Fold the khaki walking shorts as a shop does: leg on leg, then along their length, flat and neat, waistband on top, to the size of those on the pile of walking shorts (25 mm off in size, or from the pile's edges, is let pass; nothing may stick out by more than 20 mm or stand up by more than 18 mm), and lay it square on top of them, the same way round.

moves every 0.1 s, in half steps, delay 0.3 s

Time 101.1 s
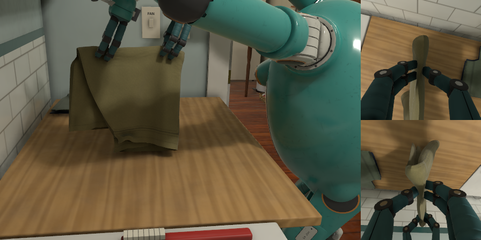C519 R492538487459591491527503404004t500490644i512510646m488511646e561470546 L453537476458591491473497596005t500510643i512488646m488489645e502503408

B512485473
B506492486
hold
hold
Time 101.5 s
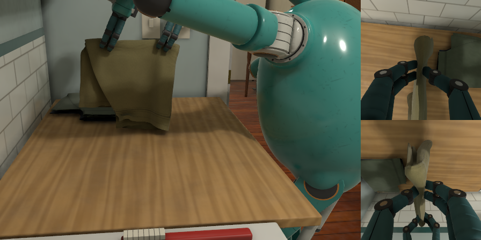C519 R489538517458591497514503401004t500490644i512510646m488511646e566470568 L449537511458591497486497599005t500510643i512488646m488489645e488503440

hold
hold
hold
hold
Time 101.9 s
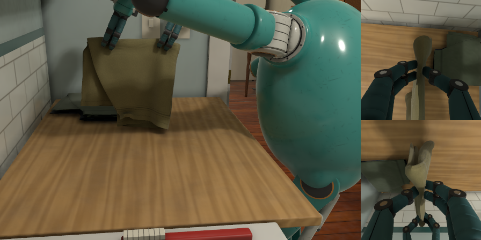C519 R489538519458591498513503401004t500490644i512510646m488511646e567470571 L449537514457590498487497599005t500510643i512488646m488489645e486502445

hold
hold
R500500500
hold
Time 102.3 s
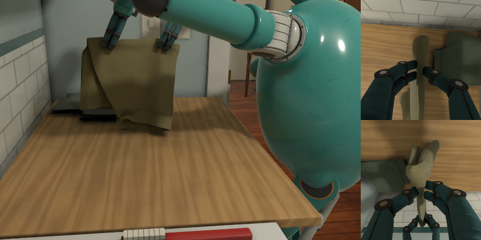C519 R489538519458591498513503401003t500490644i512510646m488511646e567470571 L449537514457590498487497599005t500510643i512488646m488489645e486502445

hold
hold
hold
hold
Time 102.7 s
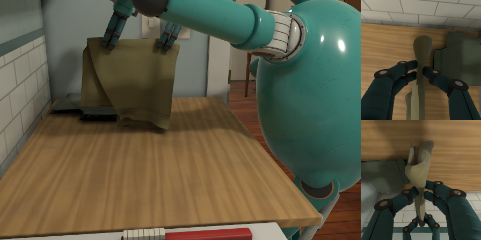C519 R489538519458591498513503401003t500490644i512510646m488511646e567470571 L449537514457590498487497599005t500510643i512488646m488489645e486502445

hold
hold
hold
hold
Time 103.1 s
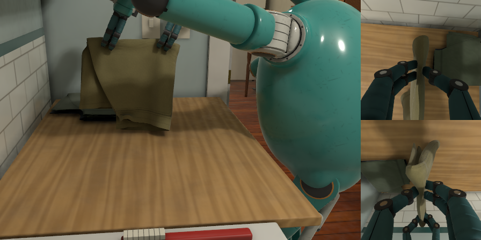C519 R489538519458591498513503401003t500490644i512510646m488511646e567470571 L449537514457590498487497599005t500510643i512488646m488489645e486502445

hold
hold
hold
hold
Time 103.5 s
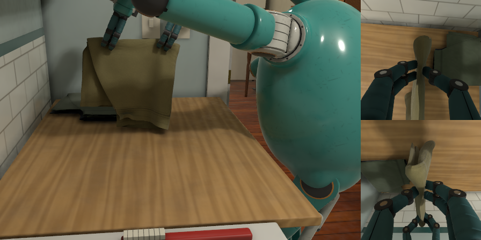C519 R489538519458591498513503401003t500490644i512510646m488511646e567470571 L449537514457590498487497599005t500510643i512488646m488489645e486502445

hold
hold
hold
hold
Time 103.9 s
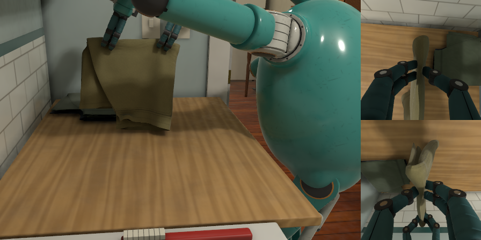C519 R489538519458591498513503401003t500490644i512510646m488511646e567470571 L449537514457590498487497599005t500510643i512488646m488489645e486502445

hold
hold
hold
hold
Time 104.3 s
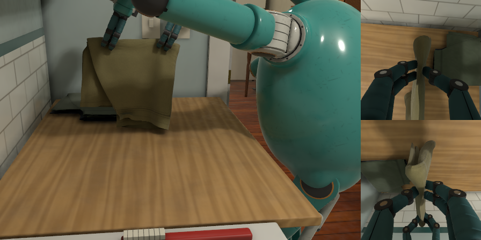C519 R489538519458591498513503401003t500490644i512510646m488511646e567470571 L449537514457590498487497599005t500510643i512488646m488489645e486502445

hold
hold
hold
hold
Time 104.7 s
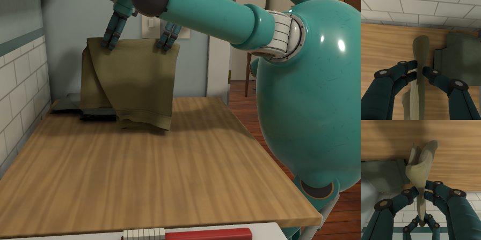C519 R489538519458591498513503401003t500490644i512510646m488511646e567470571 L449537514457590498487497599005t500510643i512488646m488489645e486502445

hold
hold
hold
hold
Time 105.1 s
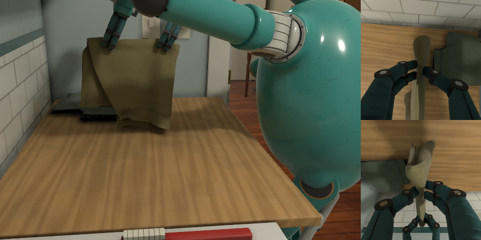C519 R489538519458591498513503401003t500490644i512510646m488511646e567470571 L449537514457590498487497599005t500510643i512488646m488489645e486502445

hold
hold
hold
hold
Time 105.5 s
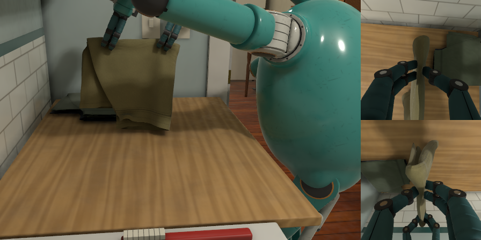C519 R489538519458591498513503401003t500490644i512510646m488511646e567470571 L449537514457590498487497599005t500510643i512488646m488489645e486502445

hold
hold
hold
hold
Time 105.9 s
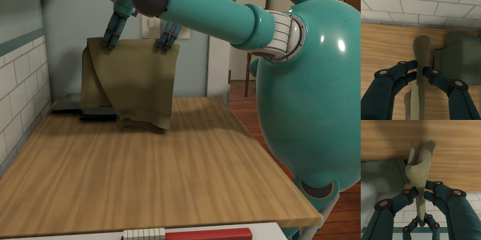C519 R489538519458591498513503401003t500490644i512510646m488511646e567470571 L449537514457590498487497599005t500510643i512488646m488489645e486502445

hold
hold
hold
hold
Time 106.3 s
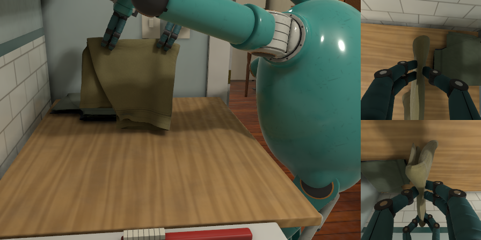C519 R489538519458591498513503401003t500490644i512510646m488511646e567470571 L449537514457590498487497599005t500510643i512488646m488489645e486502445

hold
hold
hold
hold
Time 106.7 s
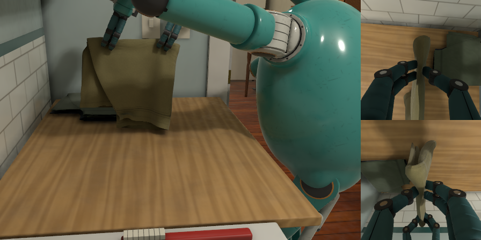C519 R489538519458591498513503401003t500490644i512510646m488511646e567470571 L449537514457590498487497599005t500510643i512488646m488489645e486502445

hold
hold
hold
hold
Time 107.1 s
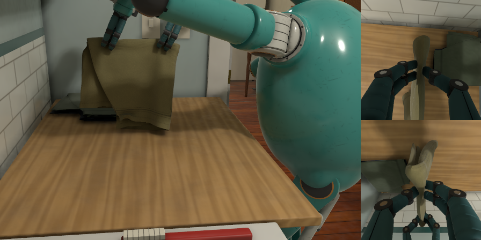C519 R489538519458591498513503401003t500490644i512510646m488511646e567470571 L449537514457590498487497599005t500510643i512488646m488489645e486502445

hold
hold
hold
hold
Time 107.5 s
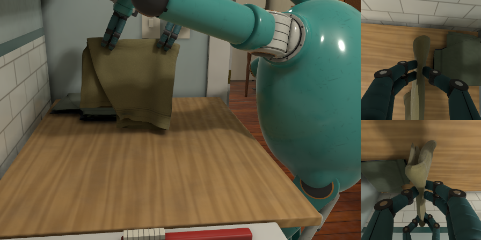C519 R489538519458591498513503401003t500490644i512510646m488511646e567470571 L449537514457590498487497599005t500510643i512488646m488489645e486502445

hold
R490498498 L488500499
R479498497501500502500 L477500498501500502500
R472500497500500504500 L471502498500500504500
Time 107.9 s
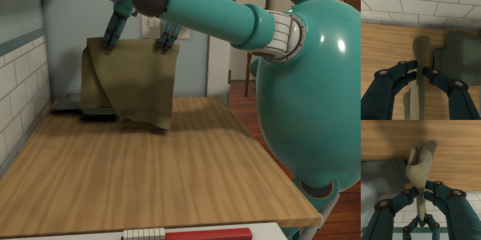C519 R489538519458591498513503401003t500490644i512510646m488511646e567470571 L449537514457590498487497599005t500510643i512488646m488489645e486502445

R471500498500500504500 L468502497500500504500
R469500499500500504500 L467500500500500504500
R467500500500500504500 L467500500500500504500
R465500501500500504500 L464502499503500505500
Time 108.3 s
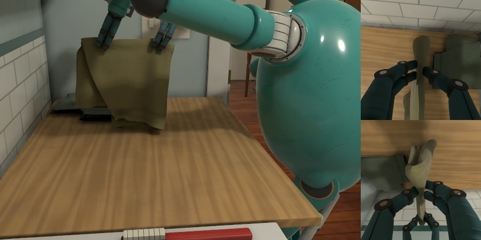C519 R484538519456590498513504401004t500490644i512510646m488511646e565472569 L444538514456590498487497599005t500510643i512488646m488489645e486503445

R462500500501500506500 L462502500503500505500
R462500500 L461502501500500504500
R461500503503500505500 L460502503500500504500
R459502506503500505500 L457502507501500506500
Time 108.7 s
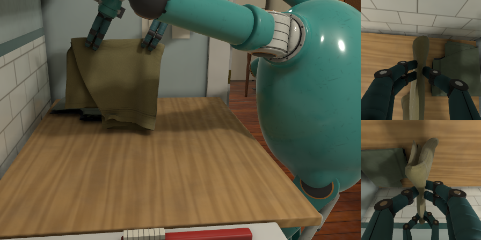C519 R477538519454589498513504401004t500490644i512510646m488511646e562477567 L437538513453588498487495599005t500510643i512488646m488489645e485504446

R454502510501500506500 L454502510501500506500
R453502518501500506500 L453504518503500505500
R456502523 L456504523503500505500
R469506528502500504500 L469506528
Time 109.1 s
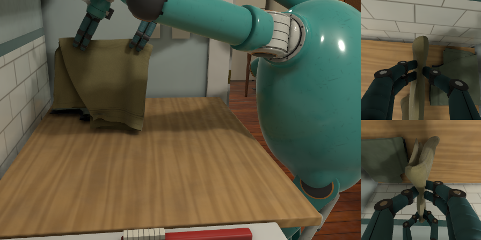C519 R468538519451587499513506401004t500490644i512510645m488511646e559483563 L428538514451587498487495599005t500510643i512488646m488489645e484505448

R479508532 L479508532504500503500
R487514539504500503500 L486516537
R492520544505502502500 L491524542504500503500
R491526546 L493528545504500503500
